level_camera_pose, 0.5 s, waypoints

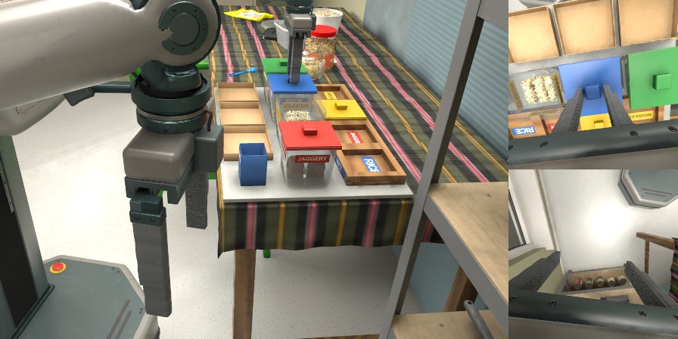R -67 362 401, 0 100 0, 17 0 99, 128. L 122 458 1233, 1 100 0, -10 0 100, 40. Base. Camera 607, 2 52 85, 100 -4 0
R483590350500600500517500599128 L531614558501600500490500600040 B500500500

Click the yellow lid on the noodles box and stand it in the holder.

R483591350 L554617561501600500490500600040
